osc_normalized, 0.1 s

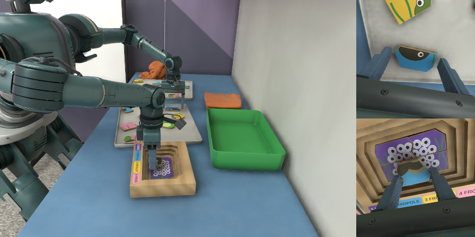R 457 -55 45, 0 1 -100, 35 -94 0, 50. L 373 436 28, 0 0 -100, -97 -24 0, 80. Base. Camera 706 -690 498, -24 88 -42, 96 27 3

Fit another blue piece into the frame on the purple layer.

[-0.006, 0.001, -0.002, 0.000, 0.000, 0.000, 0.26, -0.001, -0.001, -0.009, 0.000, 0.000, 0.000, -0.45, 0.000, 0.000, 0.000]
